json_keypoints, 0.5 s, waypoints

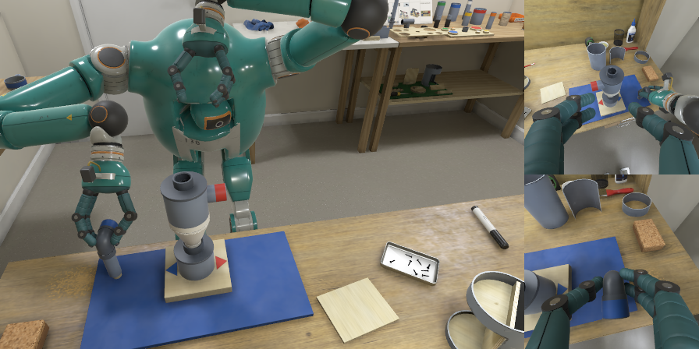R 549 -194 115, 67 -6 -74, -9 -100 0, 21, tips 0 -19 145, 12 19 146, -12 20 146. L 427 6 344, 71 -18 -68, -24 -97 0, 46, tips 0 32 146, 12 -31 147, -12 -30 146. Base. Camera 1040 42 612, -79 11 -60, 13 99 1
{"right": {"points": [468.0, -186.1, 203.2, 550.6, -173.2, 114.8, 546.8, -214.5, 114.9], "thumb": [0.0, -18.8, 145.1], "index": [11.5, 18.9, 146.3], "middle": [-11.5, 20.4, 146.2]}, "left": {"points": [341.1, 26.6, 425.0, 418.9, -26.4, 343.7, 434.6, 37.6, 343.7], "thumb": [0.0, 32.3, 145.9], "index": [11.5, -31.1, 147.0], "middle": [-11.5, -30.3, 146.1]}, "base": [0.0, 0.0, 0.000]}

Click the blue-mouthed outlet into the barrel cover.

{"right": {"points": [470.6, -201.0, 286.6, 547.7, -172.9, 198.1, 552.7, -199.2, 198.1], "thumb": [0.0, -9.8, 142.1], "index": [11.5, 11.9, 144.3], "middle": [-11.5, 12.4, 144.2]}, "left": {"points": [340.9, 26.6, 425.0, 418.8, -26.5, 343.8, 434.5, 37.6, 343.8], "index": [11.5, -31.7, 146.9], "middle": [-11.5, -30.7, 146.2]}}
